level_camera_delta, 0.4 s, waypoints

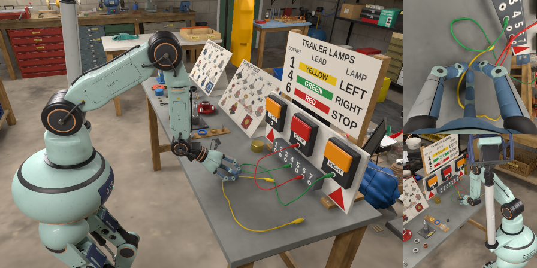R 139 708 913, 83 55 0, 27 -42 -87, 9, tips 0 -12 146, 11 6 147, -11 7 147. Base. Camera 1545, 0 50 87, 100 -1 0

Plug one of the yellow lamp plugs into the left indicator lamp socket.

R497501499500501500491t500507500i492495500m507495500
